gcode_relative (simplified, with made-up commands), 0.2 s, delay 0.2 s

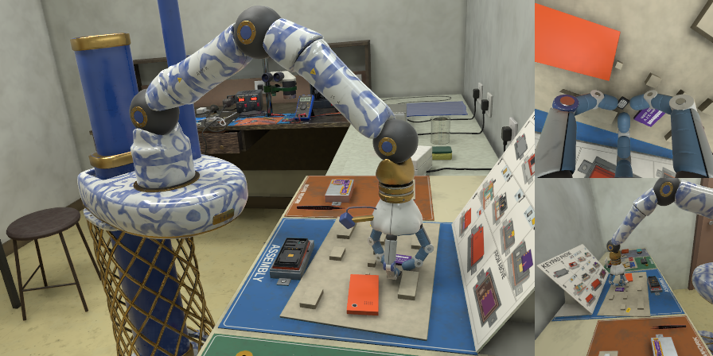R 601 156 8, 0 0 -100, -36 93 0, 20, tips 0 -18 132, 16 9 132, -15 9 132. Base. Camera 1035 -498 474, -73 61 -32, 66 74 -10

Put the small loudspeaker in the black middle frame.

G91 G1 X0.2 Y0.0 Z-0.7 A0.0 B0.0 C0.0 S19.8
